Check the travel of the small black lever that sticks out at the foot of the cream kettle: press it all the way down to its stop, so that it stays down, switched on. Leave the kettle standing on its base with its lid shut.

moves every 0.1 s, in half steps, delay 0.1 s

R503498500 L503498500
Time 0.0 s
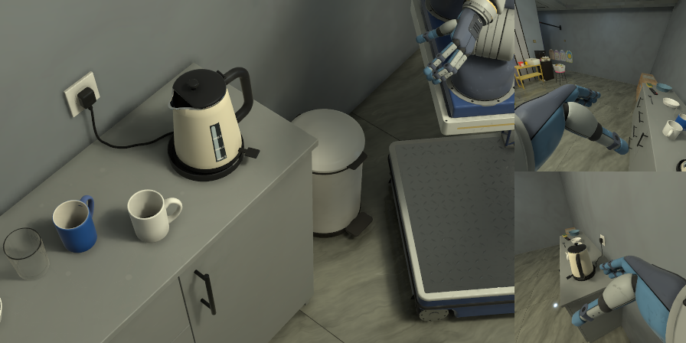C552 R521811651508558419400502492081t513490603i518589604m503590605r489590602e606740670 L564788541418556490495510599081t513510603i518411604m503411605r489410602e626754648

Lt506497501i500497499m500499500
Lt531478501i501492497m500492499r500497499
L502500499t549452489i503479488m500481496r499489496
Lt544430472i504473481m500470487r497477487
Lt512423460i504476481m500471483r496474483
Lt490444468i502486486m500483489
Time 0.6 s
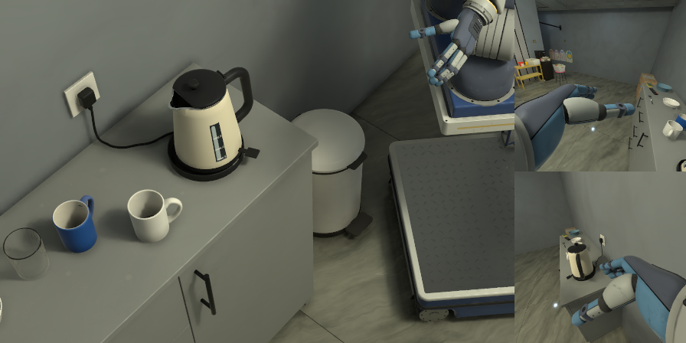C552 R521811651508558419400502492081t513490603i518589604m503590605r489590602e606740670 L564788541418556490495510599058t566458589i521388591m503387598r488394595e626754648

Li501497497m500492493r498492493
Lt489491497i501500500r499497497
Lt494501505i501508507m500523514r500509507
Lt491508510i502516513m501570511r503549517
Lt485514513i501523516m501589478r506583495
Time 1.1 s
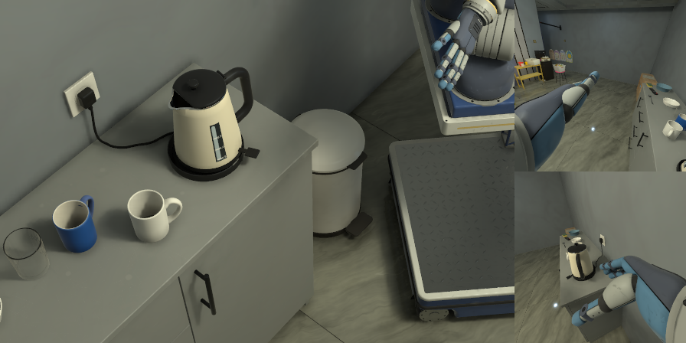C552 R521811651508558419400502492081t513490603i518589604m503590605r489590602e606740670 L564788541418556490495510599019t550417567i523385588m503386597r485386589e626754648

Lt481515510i501517511m501568454r506576461
Lt484512506i500511506r504542449
Lt491506503i500506502
Lt497502501i500503501m500500494
Lt499502501m500499495r500499496
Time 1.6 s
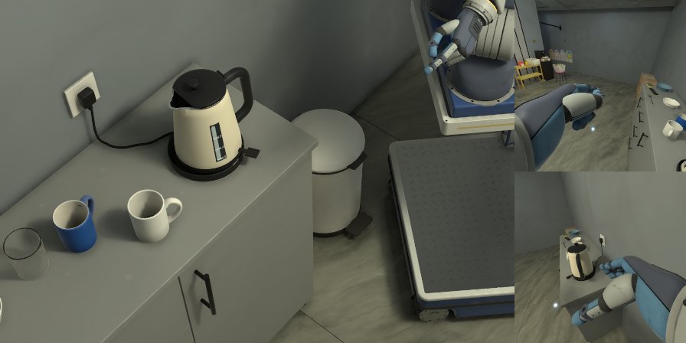C552 R521811651508558419400502492081t513490603i518589604m503590605r489590602e606740670 L564788541418556490495510599000t528433580i524407602m504467558r492469552e626754648

L496502501499504498500t500501499
L483506501497510492500e496490485
L472512499496516488500e492484473
L463518501493522485500e491480466
R502498499 L454526506491526482500e483478462
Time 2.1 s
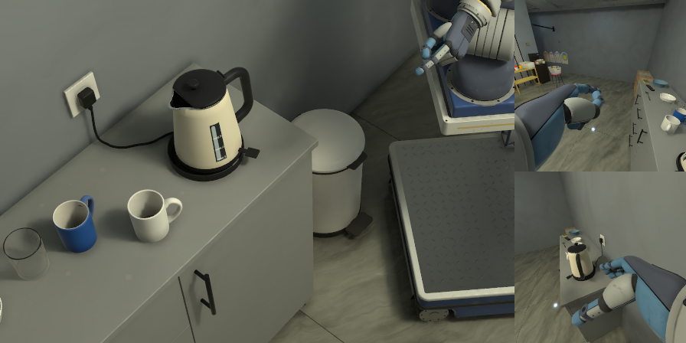C552 R521811651508558419400502492081t513490603i518589604m503590605r489590602e606740670 L559791541421561496505513599000t528434579i524407602m504466554r492468549e625751642

L448532508490528480500e478476459
L446538509488530481500e482476451
L446542509486530483500e484476447
L446548512486528483500e484478444
L445552515485528484500e483480440
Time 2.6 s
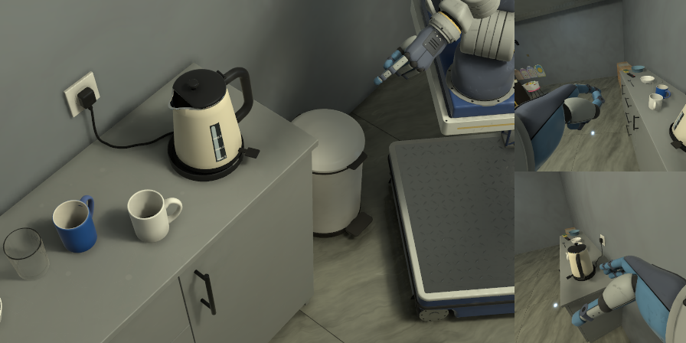C552 R521811651508558419400502492081t513490603i518589604m503590605r489590602e606740670 L544802544435575509535520592000t528434579i524407602m504466554r492468549e620745629

L444556519485530487500e478482436
L444560519485530487500
L444562519482530486500
L445566520480528488500
L446570522481528489500
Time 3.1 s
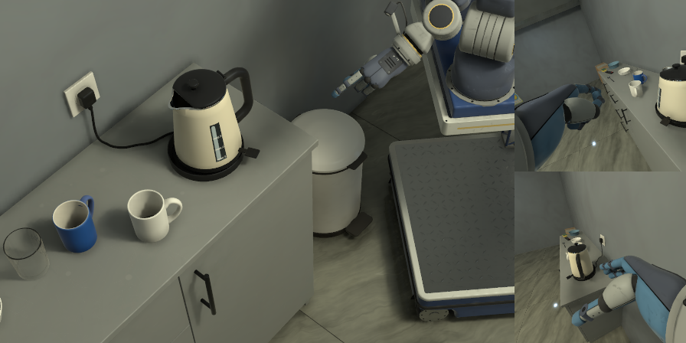C552 R521811651508558419400502492081t513490603i518589604m503590605r489590602e606740670 L528819549449585513562526574000t528434579i524407602m504466554r492468549e611740609

L446572522481528489500
L444574523480528490500
L444576523481528492500
L446578522481526492500
L447582523481526492500e412532426
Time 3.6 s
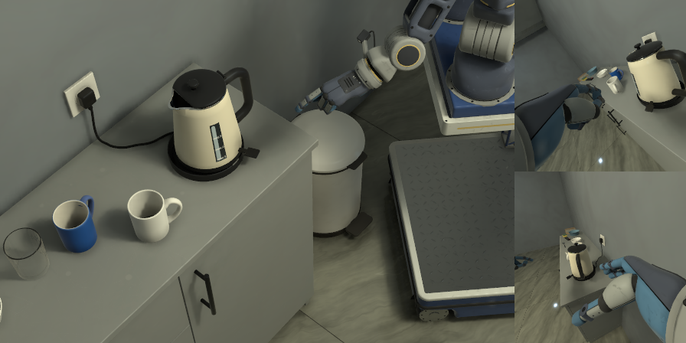C552 R521811651508558419400502492081t513490603i518589604m503590605r489590602e606740670 L513841555461592509581530550000t528434579i524407602m504466554r492468549e595743582

L447584523479526493500e396538452
L449586522481526495500e389546472
L452582517484524495500e391550491
L457574516484520495500e399550508
L461564512486516495500e411546516
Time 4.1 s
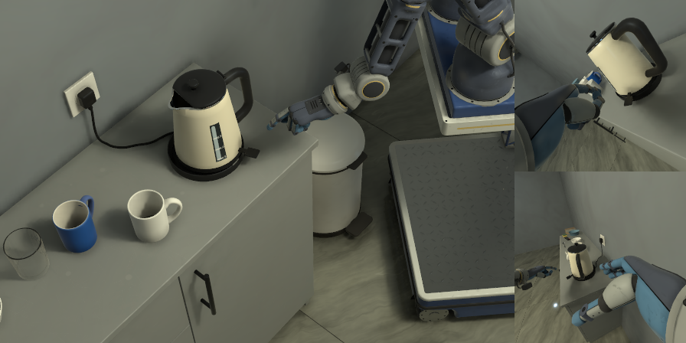C552 R521811651508558419400502492081t513490603i518589604m503590605r489590602e606740670 L498865560468595502592530524000t528434579i524407602m504466554r492468549e566756576

L469556509489514496500e425544521
L477544506493512498500e440538524
L481532502494508499500e454532523
L488518501e472520517
L498506501497502500500
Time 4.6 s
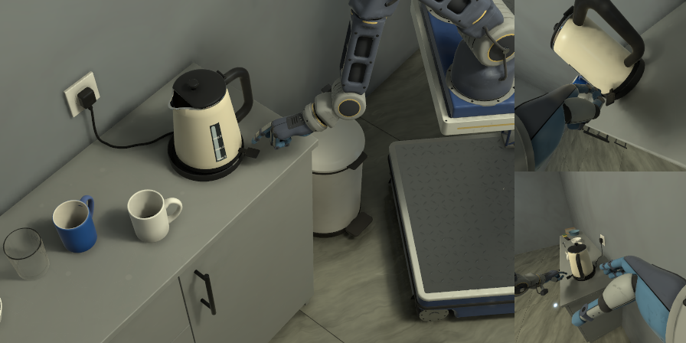C552 R521811651508558419400502492081t513490603i518589604m503590605r489590602e606740670 L491878562471596497595529511000t528434579i524407602m504466554r492468549e551765581

L502500499
L501498502500500500500
L501498502
L503500500
L502504499
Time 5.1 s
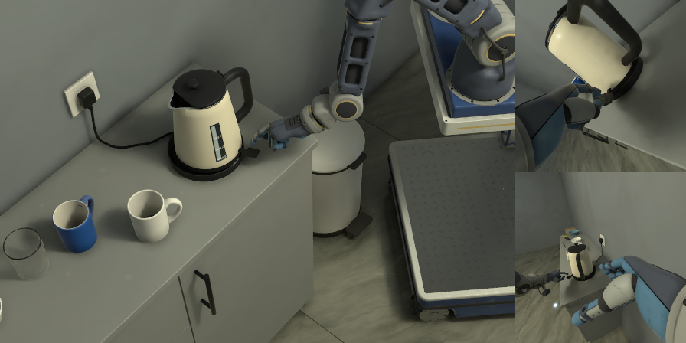C552 R521811651508558419400502492081t513490603i518589604m503590605r489590602e606740670 L490878562471596497595529511000t528434579i524407602m504466554r492468549e551765581

L502508499e487510510
L503508500e484512515
L503508500e484510512
L503508498e486510511
L502508499e487512510
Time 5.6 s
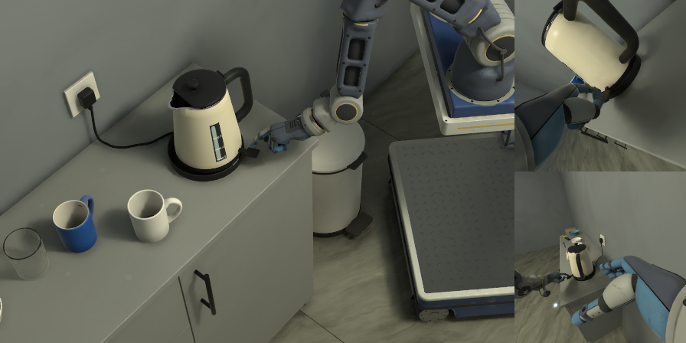C552 R521811651508558419400502492081t513490603i518589604m503590605r489590602e606740670 L491881562471596497595529511000t528434579i524407602m504466554r492468549e547768584

L503508500e487512510
L503508500e486512511
L501508502e487512513
L502510499e487512513
L502510499e487512513
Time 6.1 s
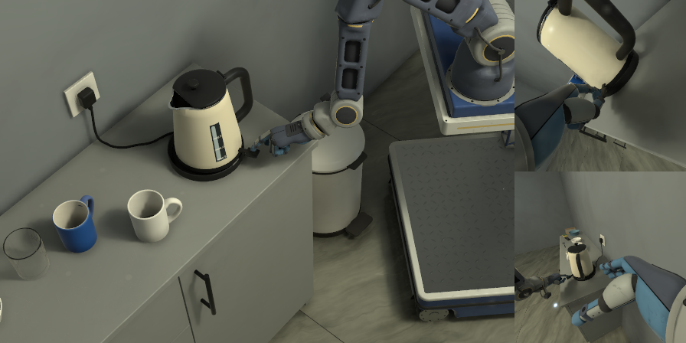C552 R521811651508558419400502492081t513490603i518589604m503590605r489590602e606740670 L491884562471596497595529511000t528434579i524407602m504466554r492468549e543771587

L501508502e487512513
L501508502i500501500e487512513
L503510500e487514513
L502508499e487514513
L503508500e487514513
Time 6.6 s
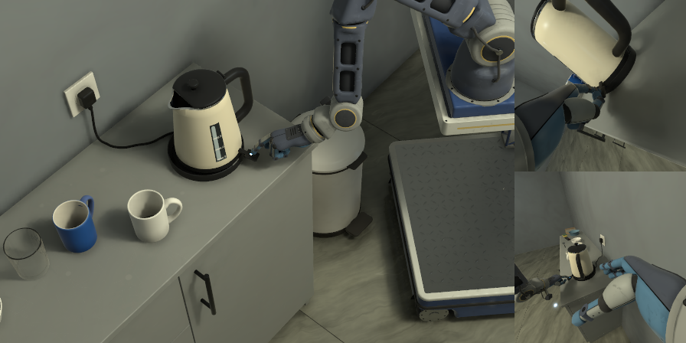C552 R521811651508558419400502492081t513490603i518589604m503590605r489590602e606740670 L491887562471596497595529511000t528434579i524408602m504466554r492468549e540775591

L501510502e487514513
L501512502e485516514
L501498502e502498499
hold
hold
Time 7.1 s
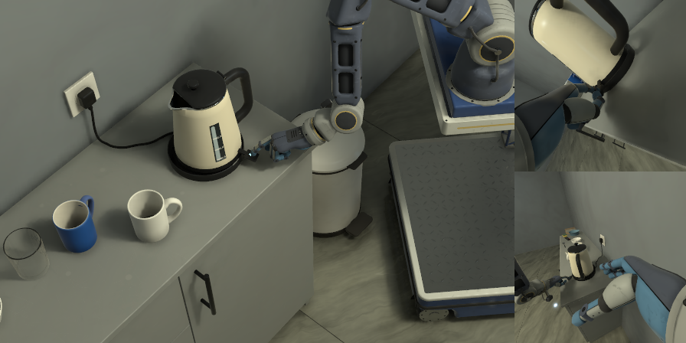C552 R521812651508558419400502492081t513490603i518589604m503590605r489590602e606740670 L491887562470595497595530511000t528434579i524407601m504466554r492468549e539776592

hold
Li500502501
hold
L503494500
L504474499e512484516
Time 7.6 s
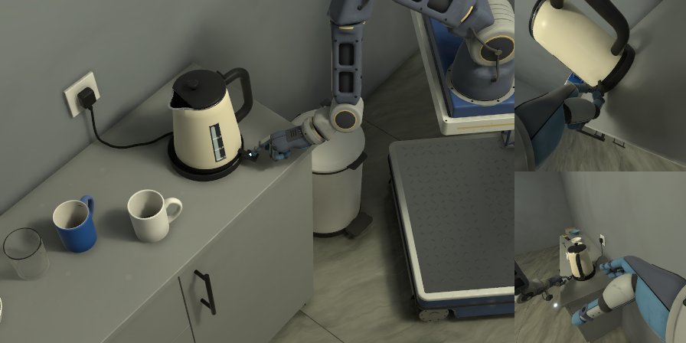C552 R521811651508558419400502492081t513490603i518589604m503590605r489590602e606740670 L491887562471596497595529511000t528434579i524407602m504466554r492468549e539775592

L510454500e522470531
L526436498i501500500e535456536
L543424494i500499500e553442519
L559426492
L571436490
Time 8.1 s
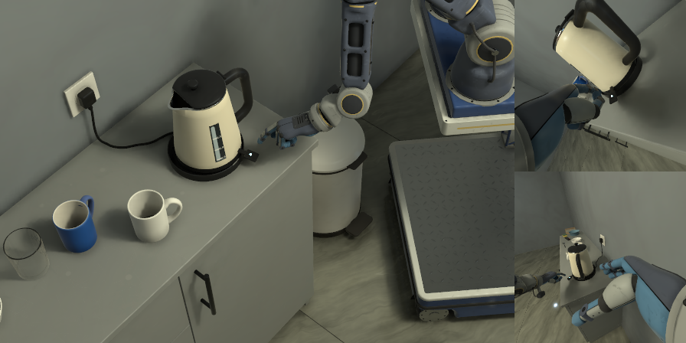C552 R521811651508558419400502491081t513490603i518589604m503590605r489590602e606740670 L498872561471596497595529511000t528434579i524408602m504466554r492468549e552762598

L571450490
L559464492
L543476494
L529484498
L514492499
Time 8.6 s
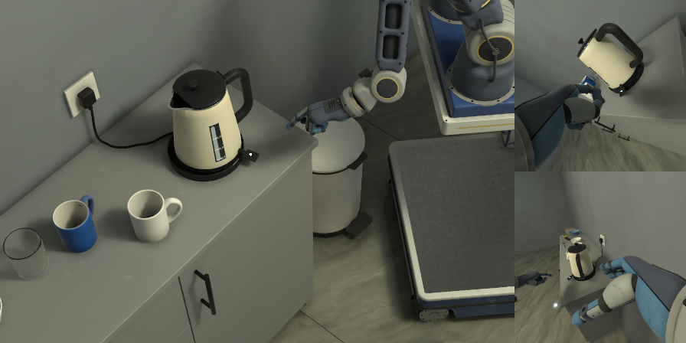C552 R521811651508558419400502492081t513490603i518589604m503590605r489590602e606740670 L513861559471596497595529511000t528434579i524408602m504466554r492468549e565752595

hold
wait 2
L503498500
hold
L504496499
hold
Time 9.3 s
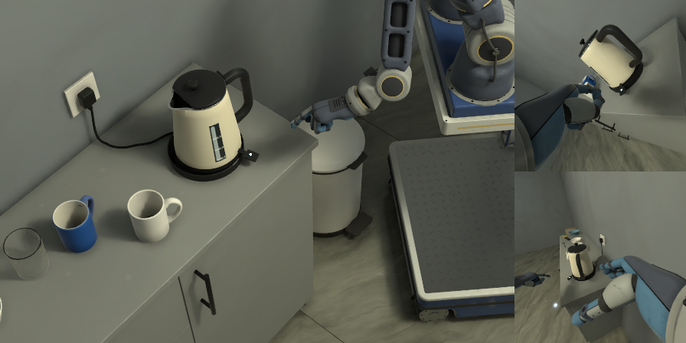C552 R521811651508558419400502492081t513490603i518589604m503590605r489590602e606740670 L514861559471596497595529511000t528434579i524408602m504466554r492468549e565752595

hold
hold
hold
hold
hold
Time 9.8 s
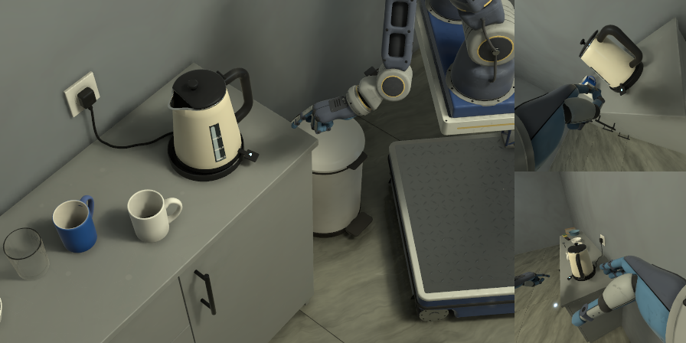C552 R521811651508558419400502492081t513490603i518589604m503590605r489590602e606740670 L514861559471596497595529511000t528434579i524408602m504466554r492468549e566752595

hold
hold
hold
hold
hold
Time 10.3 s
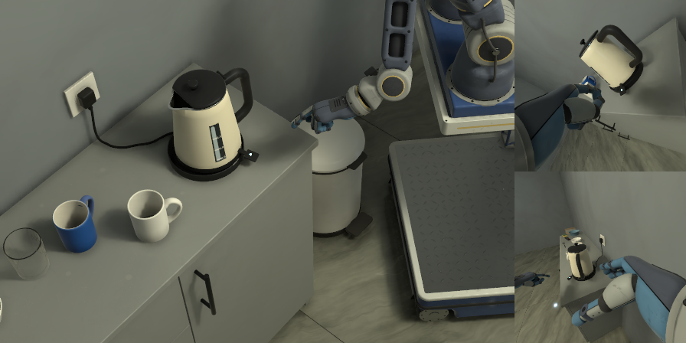C552 R521811651508558419400502492081t513490603i518589604m503590605r489590602e606740670 L514861559471596497595529511000t528434579i524408602m504466554r492468549e566752595

done
